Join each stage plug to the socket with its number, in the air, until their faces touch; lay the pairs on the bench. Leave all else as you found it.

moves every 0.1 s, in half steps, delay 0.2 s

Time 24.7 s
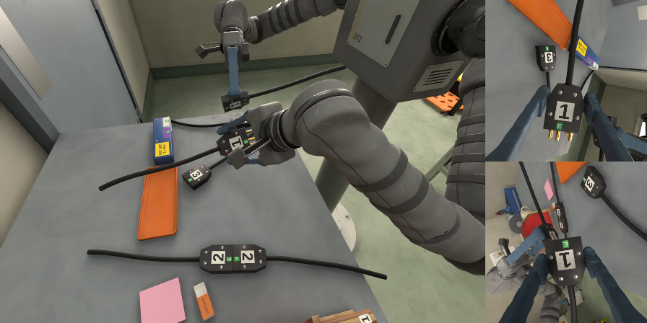C548 R500579375509542410509590542054e516583508 L492587344444561555467422553053e596593289

R554454479460498464500 L485482526549484496500
R554454479460496464500 L485482526550486493500
R552456480460494466500 L485482526550486493500
R548458479462492465500 L485482526550488491500
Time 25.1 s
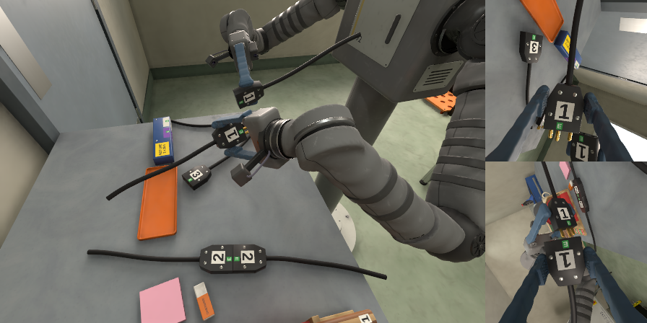C548 R509572372516519403527594523054e523594507 L490585348440546565461412527053e597602297

R540464480467492468500 L487482525548490492500
R521476479474494475500 L495480526544492493500
R504490478482496482500 L506478527536494493500
R493498483488498489500 L516480524524496497500
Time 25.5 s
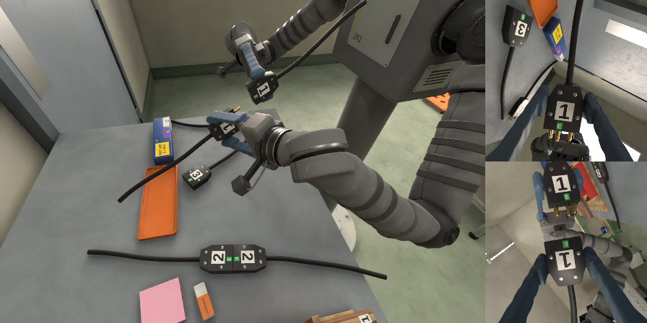C548 R515567369521500402541591509054e531603502 L488582352438531572456410501053e597609306

R490502488 L518484519
L516490512
L508494506
Le498504507
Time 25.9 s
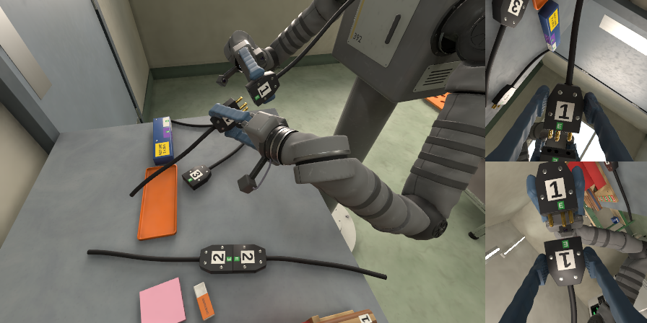C548 R513567367522495403545589506054e533606498 L491580354437526573455411494053e598612311

hold
hold
hold
L503496503502500501500
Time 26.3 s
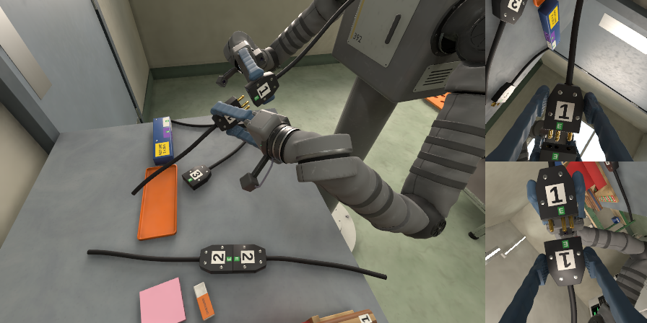C548 R513567367522495402545589506054e533606498 L491579355437526573456411494053e598613312

L508492506502502501500
L511490507
L512490507502502501500
R498500501 L515492508
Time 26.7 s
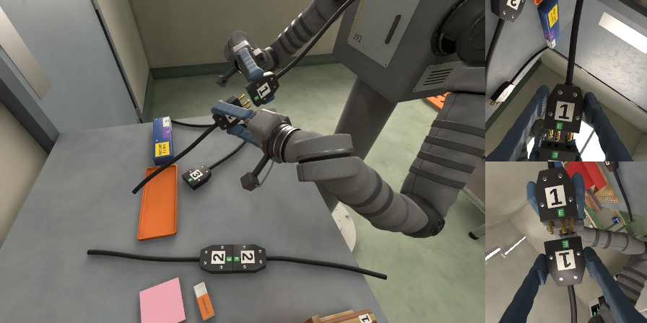C548 R513567367522496402544589506054e533606498 L492578356438525574456410493053e598613312

L517492509
R496502499501502502500 L520490511502502499500
R493502498 L523488514502504499500
R491504497501504502500 L524488516
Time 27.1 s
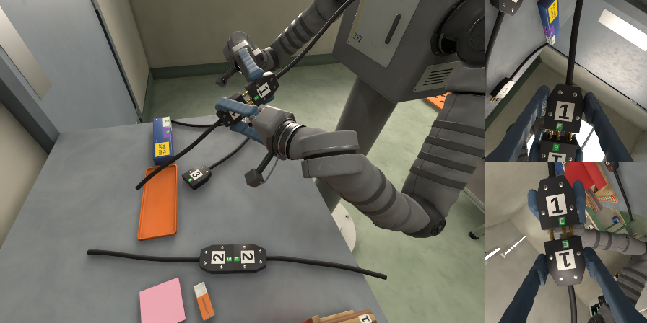C548 R513567367522495403544589506054e533606498 L494577357437524574456410493053e600614312

R486506496501506502500 L526486517504506499500
R484506496 L527488519504508499500
R480508496501508504500 L527488519
L525488520504508499500
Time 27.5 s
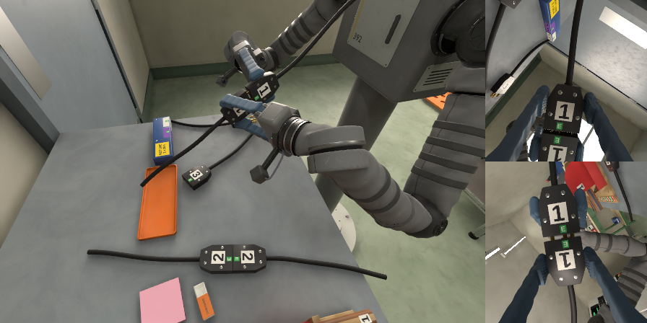C548 R514567367522495402544590505054e533606498 L496576358438524575456411492053e601614312

R475508495
R477508494501506504500 L519490515
R482506495501504502500 L514492512502506499500
R487506498 L511494507500504500500
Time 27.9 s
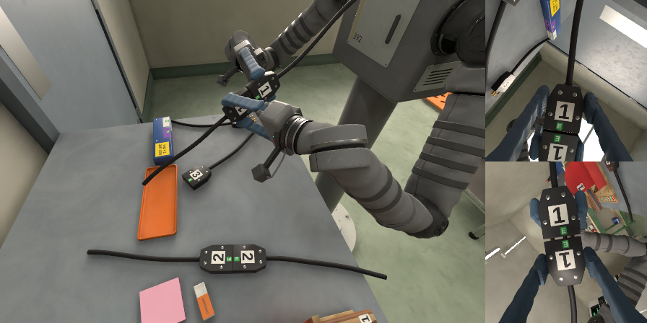C548 R514567367522496402544590506054e533606498 L497576358438524575456411492053e601614312

R491504498502502499500 L506496505500502500500
R493504498502500499500 L503498503
R495502497 L502498501501500502500
L502498501
